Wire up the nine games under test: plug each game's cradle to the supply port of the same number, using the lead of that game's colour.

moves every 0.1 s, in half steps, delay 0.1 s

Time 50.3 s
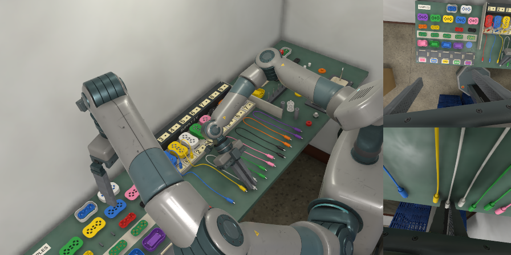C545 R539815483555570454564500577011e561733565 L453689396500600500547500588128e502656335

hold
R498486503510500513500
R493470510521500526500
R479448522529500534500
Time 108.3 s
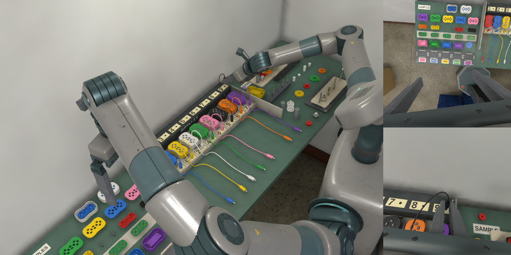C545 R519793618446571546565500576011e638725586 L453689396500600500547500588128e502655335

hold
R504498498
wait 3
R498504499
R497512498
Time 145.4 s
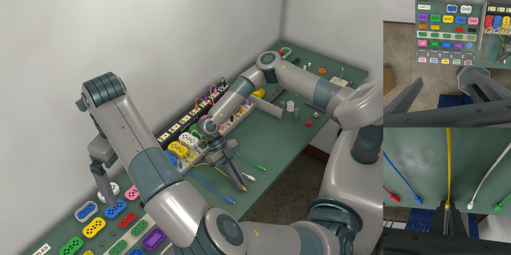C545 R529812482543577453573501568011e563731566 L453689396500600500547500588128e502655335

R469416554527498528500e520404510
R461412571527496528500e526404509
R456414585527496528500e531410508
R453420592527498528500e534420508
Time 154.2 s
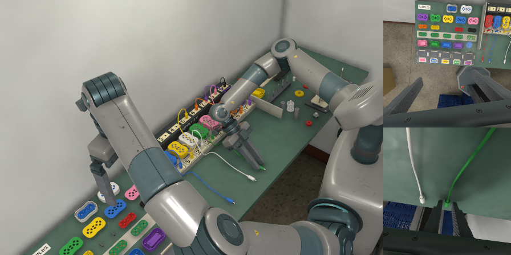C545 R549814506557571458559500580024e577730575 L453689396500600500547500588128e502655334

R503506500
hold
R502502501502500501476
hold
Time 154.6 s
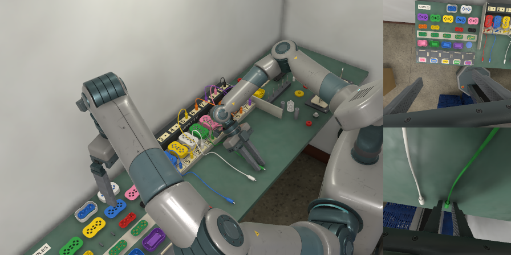C545 R549815506557571458560500580013e577732575 L453689396500600500547500588128e502656335

hold
hold
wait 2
R498486503510502510500e503470502 Le498500503
R492468507522504521500
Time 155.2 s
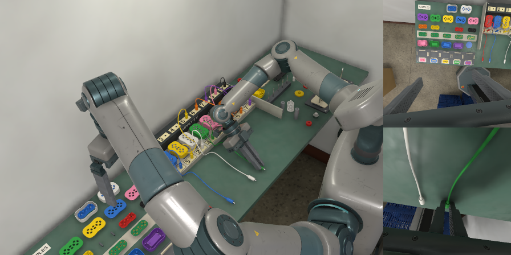C545 R549815506556572459560499580011e577731575 L453689396500600500547500588128e502656335

R479442514528504529500
R467426520530506530500
R444412531530506530500
R426406539530506530500e506408489
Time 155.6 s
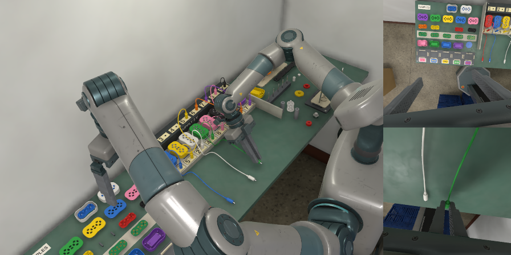C545 R543803510540587471563496578011e581717576 L454689396500600500547500588128e502655335

R409406544530504530500e493410480
R401412548530504530500e488420476
R396422552530506530500e484434475
R392430557530506530500e480442473
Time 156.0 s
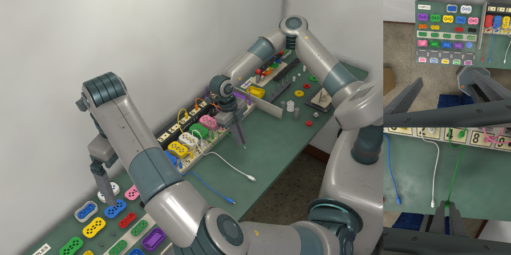C545 R526788518523597487566494575011e580702573 L453689396500600500547500588128e502656335

R387440560530506533500e476450472
R384446561530506533500e473458470
R383454562530506533500e468466469
R382460564532506531500e464474468
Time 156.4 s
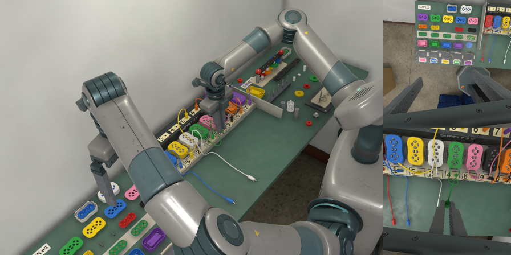C545 R506778529504600504570494571011e576694567 L453689396500600500547500588128e502656335

R381470568532506531500e461482468
R380480570532504531500e457494470
R380494573530504533500e456504472
R382508574530504533500e452516474
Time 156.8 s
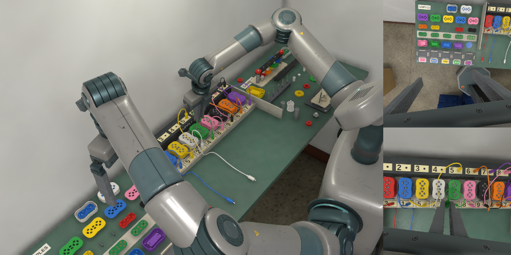C545 R487774540489597521573494568011e571691563 L453689396500600500547500588128e502656335

R391534571530506533500e452528477
R406558565530506533500
R434578548533506532500
R464584528533504532500
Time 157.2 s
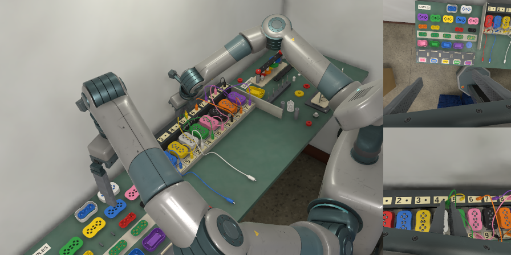C545 R468780552472588538577496564011e563695559 L453689396500600500547500588128e502656335

R487574510532504531500
R499556502527504530500
R502530497519502522500
R504514498
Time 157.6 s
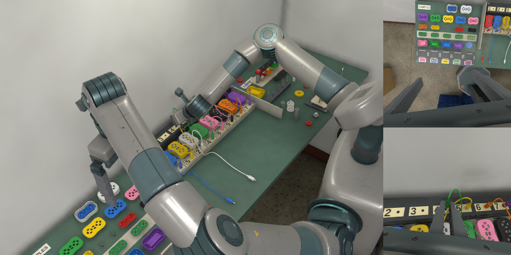C545 R465792554459573554579499561011e557702558 L453689396500600500547500588128e502656335

hold
hold
hold
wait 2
R500506500
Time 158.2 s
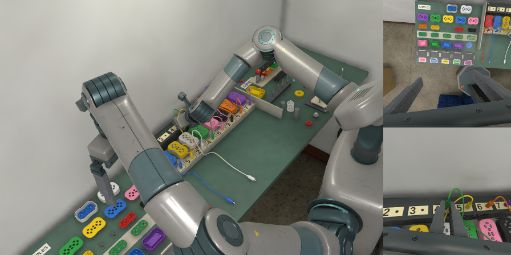C545 R465793554457570556579500561011e556704557 L453689396500600500547500588128e502656335

R500512500
R500518500
R502518501
R502520501
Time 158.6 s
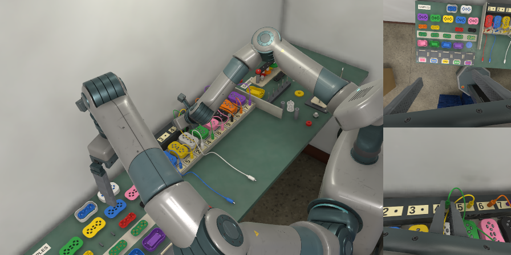C545 R464796554457571556579499561011e556706557 L453689396500600500547500588128e502656335

R503522500
R503530500
R502536501
R502536501
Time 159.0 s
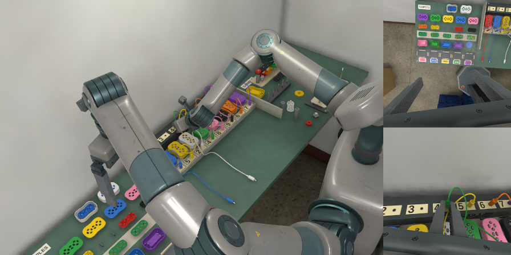C545 R465797554456569558579500561011e555708557 L454689396500600500547500588128e502655335

R502528501
R503514500
R503502500
R503500500
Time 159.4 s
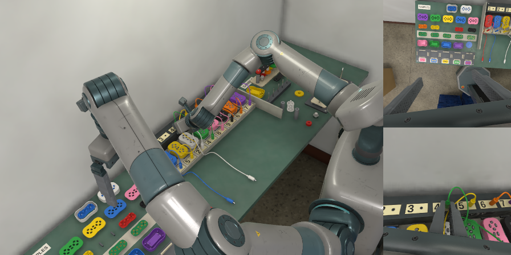C545 R464798554456569558579499561011e554709557 L453689396500600500547500588128e502656335

hold
R503500500
hold
hold
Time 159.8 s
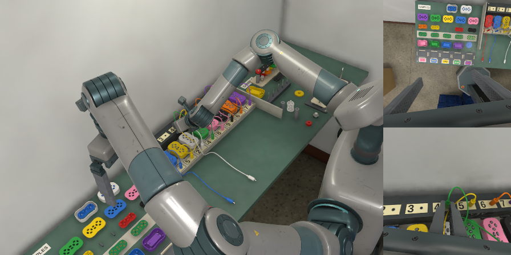C545 R464798554457570557579499561011e555708557 L453689396500600500547500588128e502656335

R503500500500500500513
hold
hold
hold
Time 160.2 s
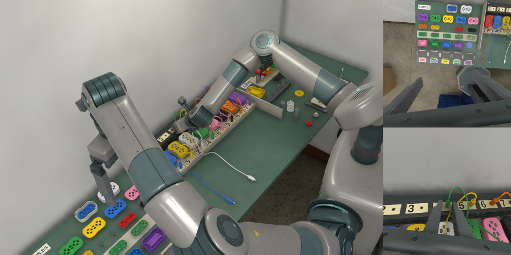C545 R464799554457570557579499561024e555708557 L453689396500600500547500588128e502656335

R504496498497500498500
R512486491489498492500
R520470480480496483500
R533448462475494476500
R543432447472494474500
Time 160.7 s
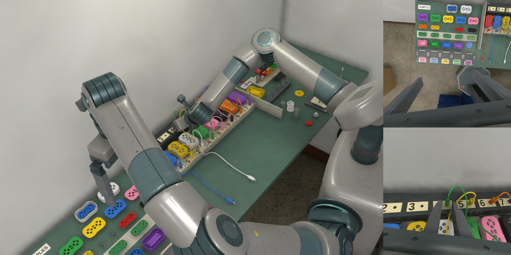C545 R466796552461577551578499562024e558703558 L453689396500600500547500588128e502656335

R550424427472494474500e521440496
R552422414473494472500e514442488
R548428396473494472500e500450477
R542440384472494471500
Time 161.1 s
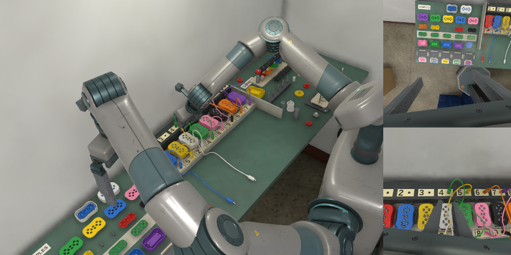C545 R475783539472589536575497566024e561693557 L453689396500600500547500588128e502656335

R534458375472494471500
R527476368472494471500
R521496363472494471500
R517512365472494471500
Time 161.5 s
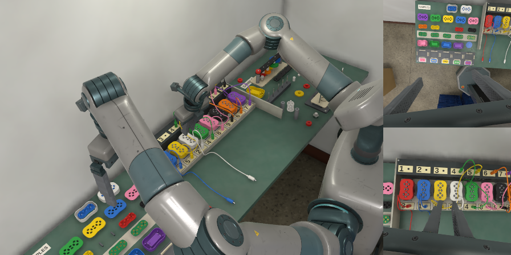C545 R480776517487597519572496569024e555691551 L453689396500600500547500588128e502656335

R517528368473494472500e439536451
R519538372472494474500e439542451
R524550375472494474500
R526560382470494473500
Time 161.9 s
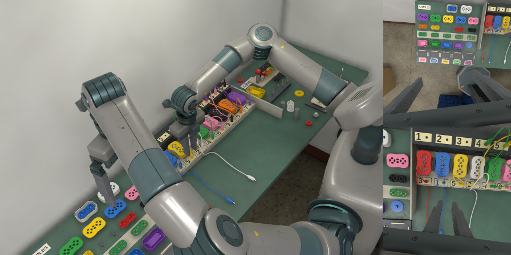C545 R483781494504600503569495572024e545697542 L453689396500600500547500588128e502655335

R531572388470494473500
R538578396472494474500
R542578411472494474500
R545572426472494474500
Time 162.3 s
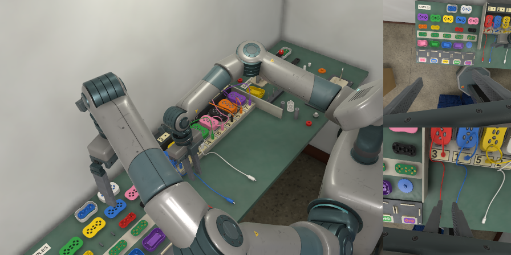C545 R488794474521597486565496576024e537712537 L453689396500600500547500588128e502655335

R543560447472494474500
R535548464474494475500
R522528481480496483500
R512512491
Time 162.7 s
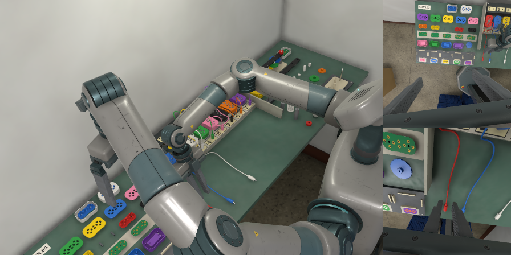C545 R494805465537589472562499578024e534727536 L453689396500600500547500588128e502655335

hold
hold
hold
hold
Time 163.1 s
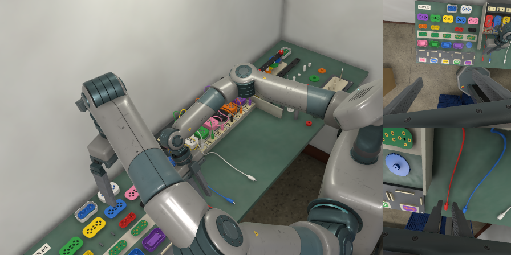C545 R495806464539587470562500579024e534728536 L453689396500600500547500588128e502655335

hold
R502500504
hold
hold
hold
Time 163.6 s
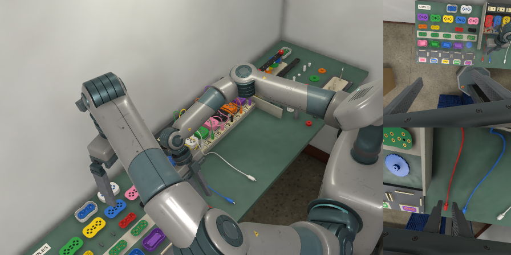C545 R495806464538587470562500579024e534728536 L453689396500600500547500588128e502655335

R525508484491500488500e498524496
R547518468481500476500e496546492
R557528461474500468500e496572489
R550532463474500468500
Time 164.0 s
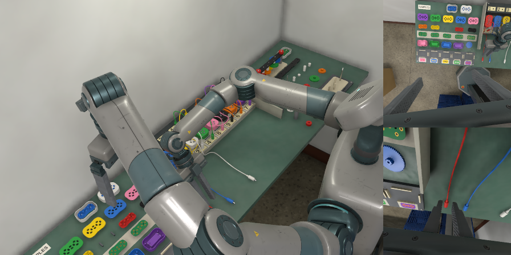C545 R501809460548580463562500579024e534734535 L453689396500600500547500588128e502655334

R539532472482500477500
R527530480490500487500
R516520489
R508514496
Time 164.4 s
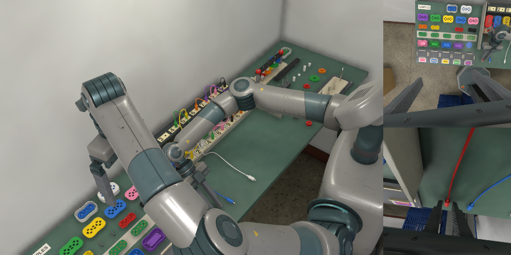C545 R506814456556571456562500579024e534743534 L453689396500600500547500588128e502655335

hold
hold
hold
R502502501502500501476
hold
